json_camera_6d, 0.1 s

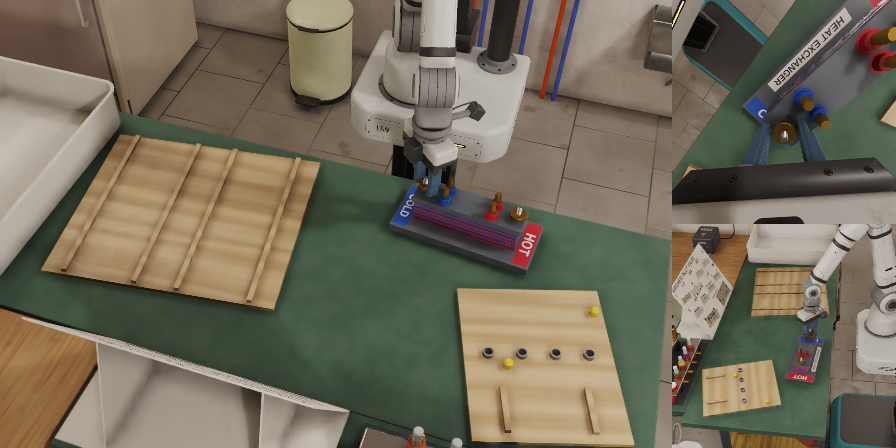R 168 -78 1514, 1 68 73, 45 65 -61, 35. Base. Camera 1156, 0 -68 -74
{"arm": {"position": [0.168, -0.078, 1.514], "rotation": [0.893, -0.334, 0.302, 0.450, 0.651, -0.611], "gripper": 0.035}, "base": [0.000, 0.000, 0.000]}

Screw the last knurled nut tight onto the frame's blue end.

{"arm": {"position": [0.168, -0.078, 1.514], "rotation": [0.588, -0.593, 0.550, 0.809, 0.431, -0.400], "gripper": 0.035}, "base": [0.000, 0.000, 0.000]}
